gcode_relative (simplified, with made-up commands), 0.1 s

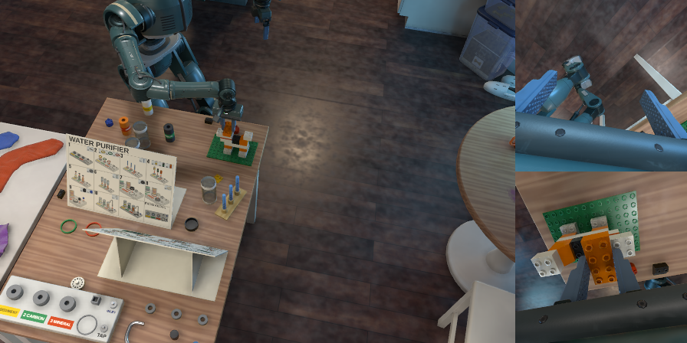R 549 -194 142, 1 1 -100, -91 -42 -1, 31. L 347 277 242, 0 0 -100, 83 -57 0, 110. Base. Camera 1355 -1140 1567, -33 48 -81, 79 61 4

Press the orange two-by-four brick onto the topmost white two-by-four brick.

T1 G91 G1 X0.3 Y1.0 Z-2.0 A-0.4 B0.6 C-0.5 S0.0
